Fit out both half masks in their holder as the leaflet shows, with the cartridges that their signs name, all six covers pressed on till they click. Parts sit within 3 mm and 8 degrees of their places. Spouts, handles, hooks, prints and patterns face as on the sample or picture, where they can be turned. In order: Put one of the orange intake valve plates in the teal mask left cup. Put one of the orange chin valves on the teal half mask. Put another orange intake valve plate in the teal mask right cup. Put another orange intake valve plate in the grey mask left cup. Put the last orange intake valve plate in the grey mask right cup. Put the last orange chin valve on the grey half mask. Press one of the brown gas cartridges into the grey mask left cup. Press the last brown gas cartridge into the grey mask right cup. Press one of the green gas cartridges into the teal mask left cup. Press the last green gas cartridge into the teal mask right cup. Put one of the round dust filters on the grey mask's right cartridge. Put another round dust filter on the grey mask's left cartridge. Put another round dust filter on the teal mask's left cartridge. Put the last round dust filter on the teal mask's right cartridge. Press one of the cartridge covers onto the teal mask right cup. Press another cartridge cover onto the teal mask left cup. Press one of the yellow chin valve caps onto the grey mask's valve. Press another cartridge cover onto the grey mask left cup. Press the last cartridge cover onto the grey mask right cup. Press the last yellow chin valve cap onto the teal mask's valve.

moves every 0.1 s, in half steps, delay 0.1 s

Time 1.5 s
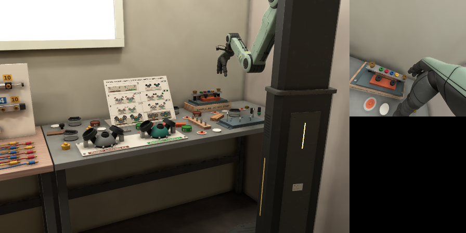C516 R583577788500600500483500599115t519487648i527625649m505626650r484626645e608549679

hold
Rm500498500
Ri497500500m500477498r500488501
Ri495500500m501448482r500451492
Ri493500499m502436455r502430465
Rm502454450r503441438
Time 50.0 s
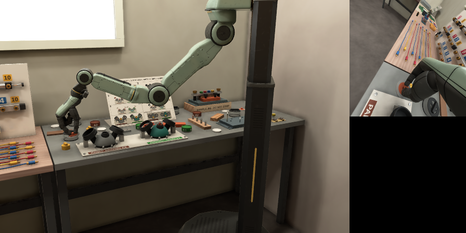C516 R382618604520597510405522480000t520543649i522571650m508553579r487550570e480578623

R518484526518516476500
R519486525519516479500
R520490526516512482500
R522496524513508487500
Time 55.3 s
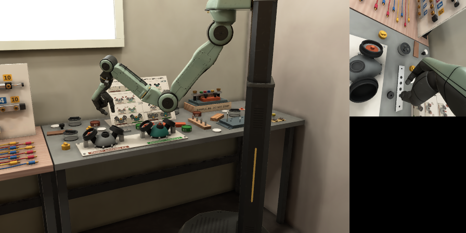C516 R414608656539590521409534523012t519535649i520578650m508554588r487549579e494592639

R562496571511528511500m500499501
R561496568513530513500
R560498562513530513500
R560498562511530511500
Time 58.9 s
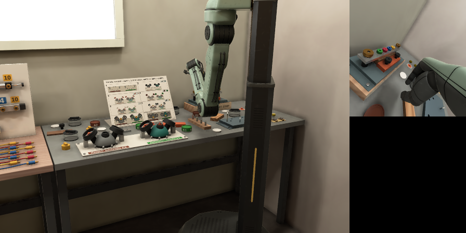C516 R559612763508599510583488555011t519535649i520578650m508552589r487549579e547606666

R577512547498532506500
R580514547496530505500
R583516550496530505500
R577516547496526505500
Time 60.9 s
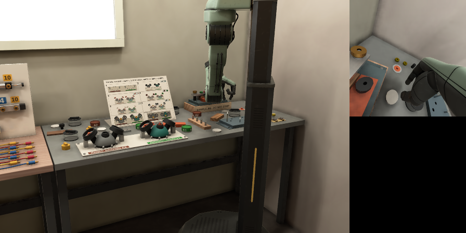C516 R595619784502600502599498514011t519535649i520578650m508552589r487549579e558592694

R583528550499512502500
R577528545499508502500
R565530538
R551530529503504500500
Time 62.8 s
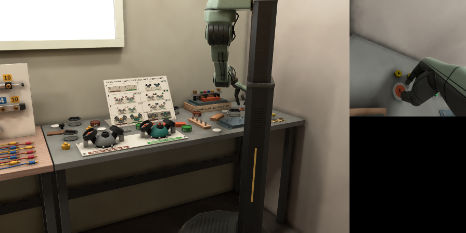C516 R622632800500600500600500503011t519535649i520578650m508552589r487549579e571575711

R500518500
R500524500
R500524500t500502500i500498500
R500522500t501505500i501495500
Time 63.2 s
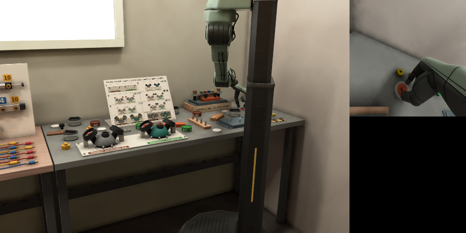C516 R622637800500600500600500504011t519535649i520578650m508552589r487549579e572575711

R500514500i501494500
R500506500t500505500i501494500
Rt500505500i501494500
Ri501495500
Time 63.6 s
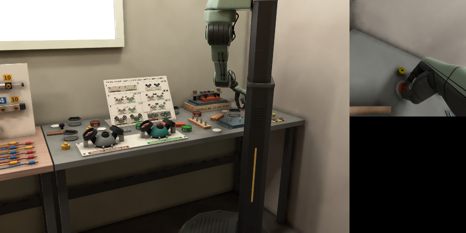C516 R622639800500600500600500504002t520540649i522571650m508552589r487549579e572574711

Rt500499500i501494500
Rt500504499i500496499
Rt500507498i500494498m500500497r500500497
R500498497i500496498m500500496r500500496
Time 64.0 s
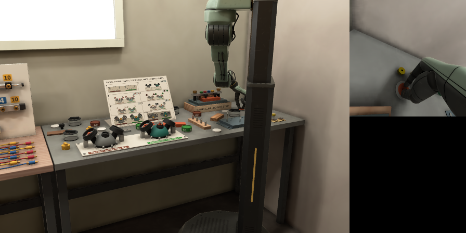C516 R622639800500600500600500504001t519540649i522568651m508552589r487549579e572574711

R500492497t501510498i501494498
R500478500i501493498m500500496r500500497
R500468500t501508498m500500496r500500497
R500466500
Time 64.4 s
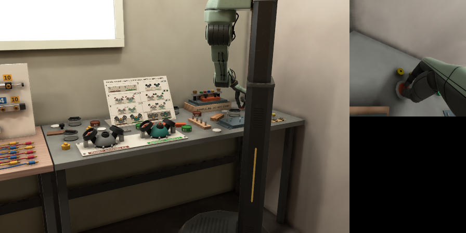C516 R622636800500600500600500504000t519542649i521569651m508552584r487549575e571575711

R500472500m500500496r500501497
R500482500
hold
Rm500501499r500501499
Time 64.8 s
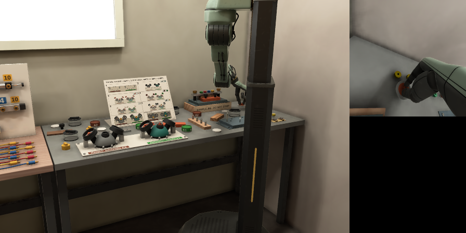C516 R622631800500600500600500504000t519542649i521569651m508552580r487550571e571575711

hold
R498498499
R491494493
R480488487
R466486479500498500500
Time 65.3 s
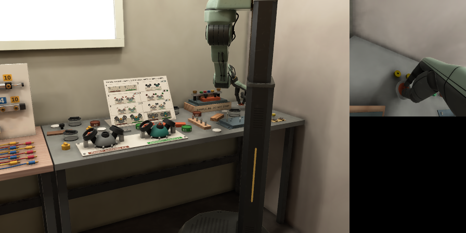C516 R621630799500600500600500504000t519542649i521569651m508553579r487550571e571576710

R453486469
R436486458499496502500
R422486450498492503500
R417488448498488503500
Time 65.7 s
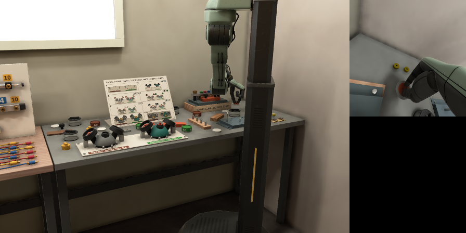C516 R609627791499600500600501506000t519542649i521569651m508553579r487550571e566584703

R415488446498484503500
R412490447496480505500
R412490447496478505500
R414490448495474506500
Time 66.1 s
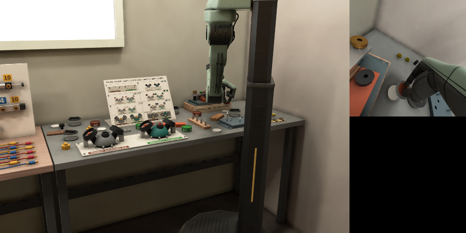C516 R590624780497600499598503520000t519542649i521569651m508553579r487550571e558594691

R417492450497472508500
R418492452497470508500
R420492453497468508500
R420490453498468509500
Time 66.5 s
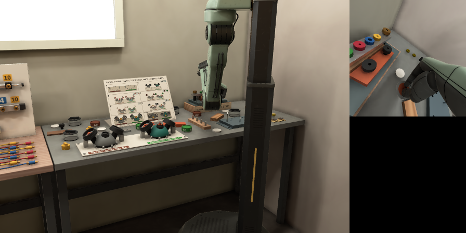C516 R573622770494600497592506538000t519542649i521569651m508553579r487550571e552601679

R422490454498468509500
R422492454499468512500t502507498
R420492453499468512500
R420492453500468510500
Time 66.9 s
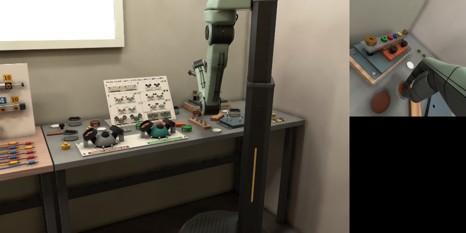C516 R553620758488599494578513561000t519542649i521569651m508553579r487550571e549605668

R422492454500468510500
R420490453500468510500
R421490451500468510500
R421492451501468511500
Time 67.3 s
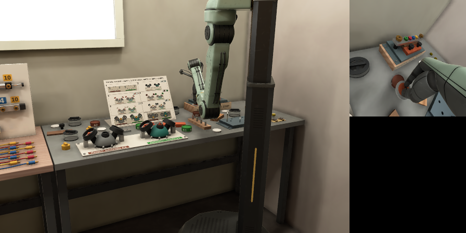C516 R536617747484598492560516578000t519542649i521569651m508553579r487550571e547608659

R421492451501468511500
R422492450501468511500
R424492448503468512500
R425492447503468512500
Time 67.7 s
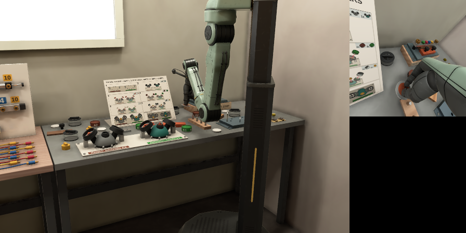C516 R518616735479597489539518590000t519542649i521569651m508553579r487550571e547609652

R426492445503468512500
R426492445503468512500
R425492444503470512500
R426492442505470514500
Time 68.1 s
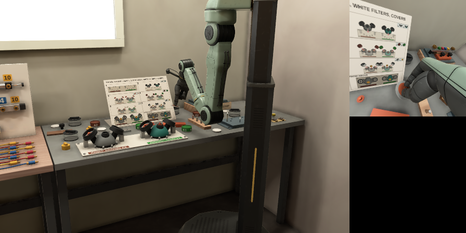C516 R502614723475596487514517597000t519542649i521569651m508553579r487550571e548610644

R430492440505470514500
R431490439505468514500
R432492437505468514500
R434492436507470513500
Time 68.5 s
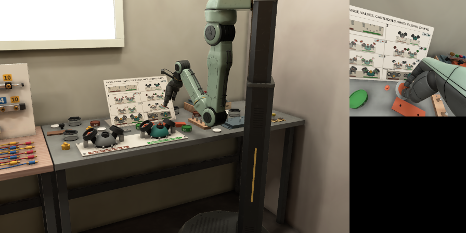C516 R487611709470594484490513599000t519542649i521569651m508553579r487550571e551611638

R436492432507470513500
R438494429506470515500
R438494429506470515500
R441494429507470513500
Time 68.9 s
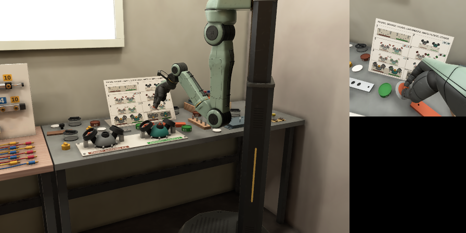C516 R474610696466592483470506595000t519542649i521569651m508553579r487550571e556611633

R444494426507470513500
R445496421506472515500
R443494420508472516500
R444496416507474513500
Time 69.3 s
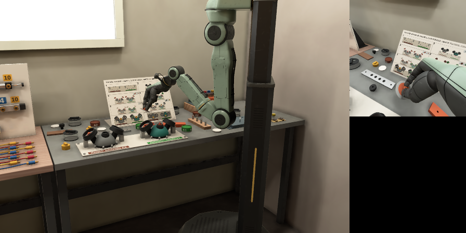C516 R460608677461590480448496585000t519542649i521569651m508553579r487550571e562610630

R444500413507478511500
R444502413505482509500
R445504411504484511500
R446510410504486508500
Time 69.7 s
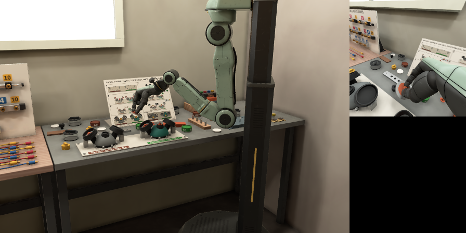C516 R448608658457588479436487575000t519542649i521569651m508553579r487550571e565610632

R448516414502490504500
R453522428499494504500
R459526442499496504500
R471526462
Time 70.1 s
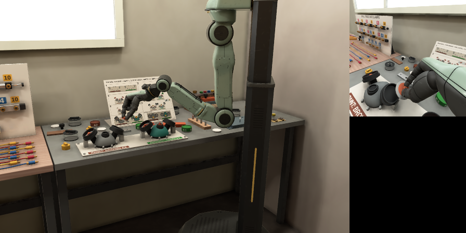C516 R437612641456587478432483571000t519542649i521569651m508553579r487550571e562610635

R482522478500498500500
R490514490
hold
hold
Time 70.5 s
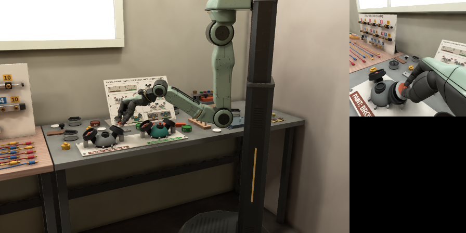C516 R434616636456587478431483570000t519542649i521569651m508553579r487550571e560611636

hold
R500500500
hold
R499500502
R499500502
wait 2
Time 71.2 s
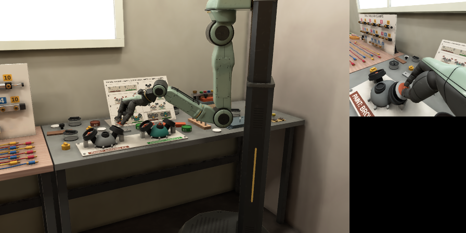C516 R434616636456587478431483570000t519542649i521569651m508553579r487550571e560611636

R497506500499500502500
R496512499
R494516495
R492516494
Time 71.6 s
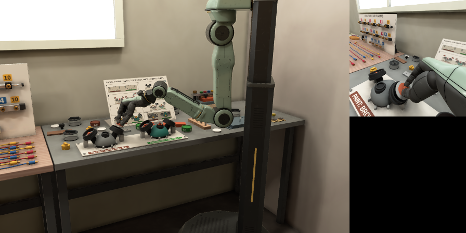C516 R433618636455587477431483570000t519542649i521569651m508553579r487550571e560611636

R492514497
R492512497
R492514497
R492516497
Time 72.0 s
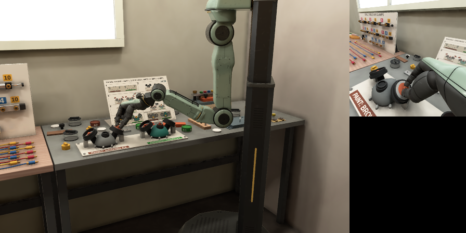C516 R431621635455587477431483570000t519542649i521569651m508553579r487550571e560611636

R492514497
R494510498
R497506498
hold
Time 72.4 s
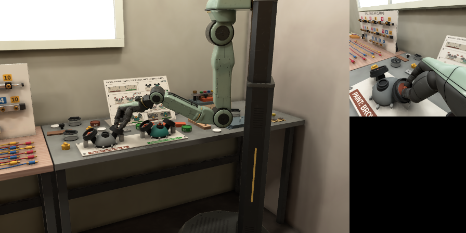C516 R430624635455587477431483570000t519542649i521569651m508553579r487550571e559611636

R500502500
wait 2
R500500500t502506498i501494498
Rt500502500i500498500
Rt500499500i500501500
R500498500
R502498501t500499500i500501500
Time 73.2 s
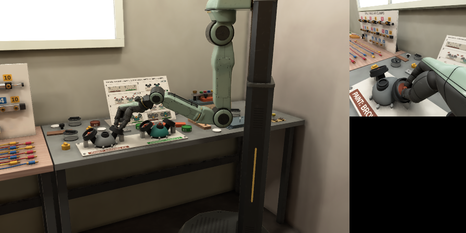C516 R430624634455587477431483570002t519541649i521569651m508553579r487550571e559611636

R502496501i500501500
R508488503t500497500i499503500
R513480510t500499500i500501500m500500501
R520478526t500497500i499504500m500500502r500499503
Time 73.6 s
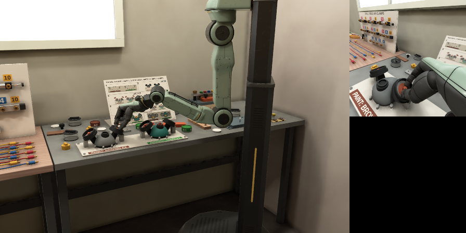C516 R430622635455587477431483570004t519539649i521571651m508553579r487550571e560611636

R528482545501498498500t500496499i499505499m500498505r500498506
R535490565502498494500t500498499m500498505r500499506
R540498582506498489500m500499505r500499505
R542504589511496486500i500501500m500499504r500500503
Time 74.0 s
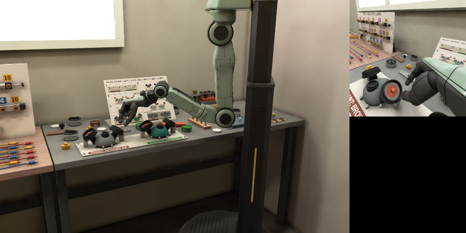C516 R437619645457588478430484569009t519536649i521576650m508552584r487549576e563610635

R541504590514496483500m500500503r500500502
R540504592513496480500m500501502
R540504592514496478500m499501502r500500501
R542504593514496478500
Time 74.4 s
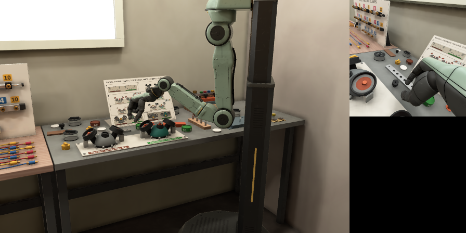C516 R446620665469594484426487566009t519536648i521577650m508551588r487549579e562610632

R542504593512494479500
R540506592513494477500
R540510592514496478500
R542514593513496480500
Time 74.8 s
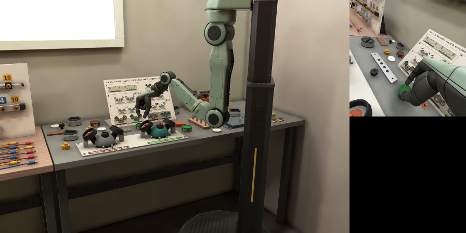C516 R455621683483598491422492562009t519536648i521577650m508552589r487549580e554611635

R541518590509496482500
R536526581508496486500
R530530566506498492500
R521530542
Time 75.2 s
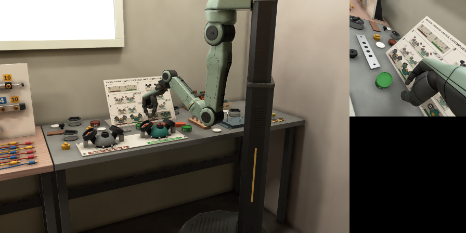C516 R466626706498600499418499558009t519536648i521577650m508552589r487549580e548611641

R510524520
R502514507
R500506500
hold
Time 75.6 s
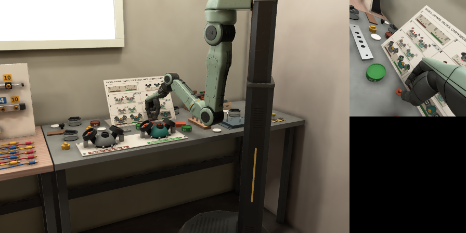C516 R469631712499600500418500558009t519536648i521577650m508552589r487549580e548611641

hold
R498510499
R498524499500500497500
R500532500
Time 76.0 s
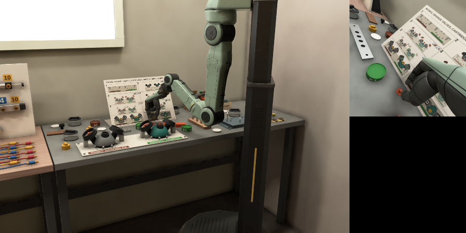C516 R469632712499600500419500558009t519536648i521577650m508552589r487549580e549611640

R500532500i500498500
R501524498t500504500i500495500
R501516498
R500508500i500495500
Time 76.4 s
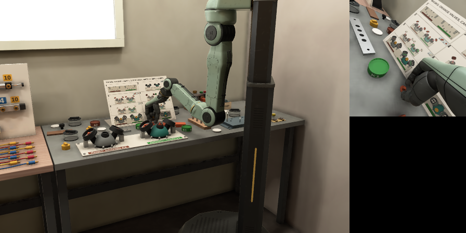C516 R469638712501600500419501558008t519537648i521575650m508552589r487549580e550611639

Rt500503500i501495500
Rt500503500i501495500
Rt500503500i501495500
Rt500504500i500495500
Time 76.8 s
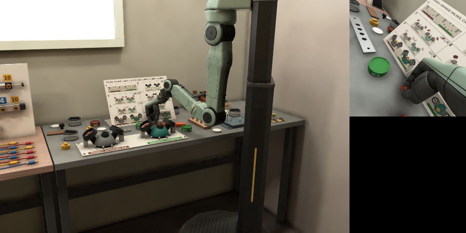C516 R469639712501600500419501558000t519541648i522569650m507552589r487549580e550611638

Rt500502499i500496498
R500496500t501506498i501493497m501500497r500500497
R500490500t501508498i501493497m501500496r500500496
R500478500t501509498i501493498
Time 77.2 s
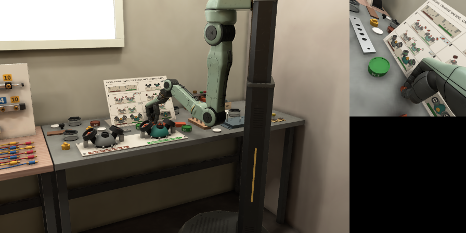C516 R469639712501600500419501558000t519541648i522566650m508552589r487549579e550611638

R500468500m500500496r500500497
R500466500t501507498m500500496r500500497
R499472502i502492497m500500496r500500497
R500484500m500500496r500501497
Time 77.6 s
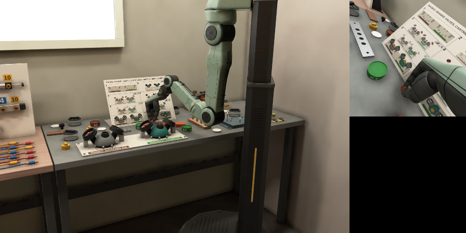C516 R469633712500600500419500558000t519543648i522567650m508552583r487549574e549611640

Rm500500496r500501497
hold
Ri500492498m500501497r500501497
R498498499
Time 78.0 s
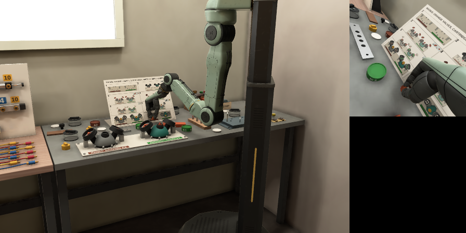C516 R469631712501600500419501558000t519542648i523567650m508552578r487550571e548611641

R493492492
R488484483m500501499r500501498
R480476464
R469474443500498500500
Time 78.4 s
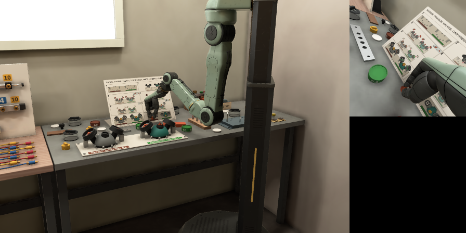C516 R468629710501600500419501558000t519542648i522567650m508553576r487551568e548610641

R458474427500496500500
R451474416500494500500
R448474411499492502500
R448476411499492502500
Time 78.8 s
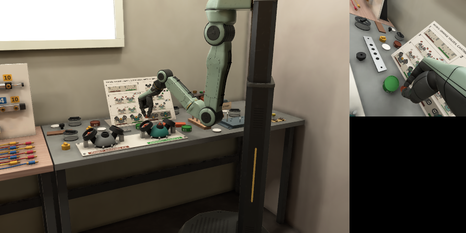C516 R459623695501600501417500556000t519542648i522567650m508554576r487551567e547610640

R449476412499492502500
R449476409497490500500
R449476409498490499500
R448476411500490500500
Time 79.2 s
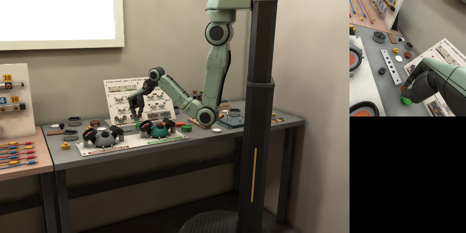C516 R447618675500600500414500550000t519542648i522567650m508554576r487551567e542610639

R448476411499490502500
R448476411497490500500
R448476411497492500500
R448474411499492502500
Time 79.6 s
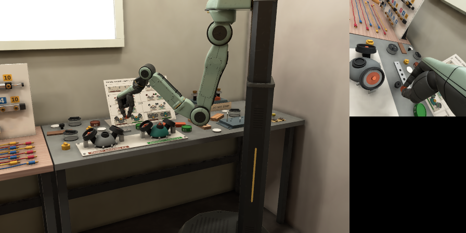C516 R436612655500600501410500544000t519542648i522567650m508554576r487551567e532608638

R450476411499490502500
R449478409499490502500
R451488414500492500500
R453500420498494499500
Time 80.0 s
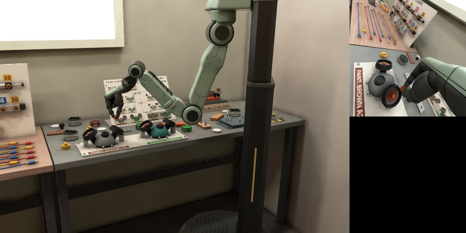C516 R424607634500600501408499538000t519542648i522567650m508554576r487551567e520605632

R462520438
R476538459499498502500
R489540479
R498532493
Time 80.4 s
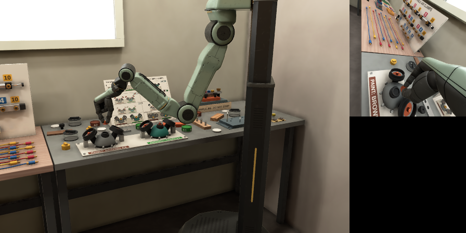C516 R416611620501600501406500535000t519542648i522567650m508554576r487551567e515603627

R500516500
R500506503
hold
hold
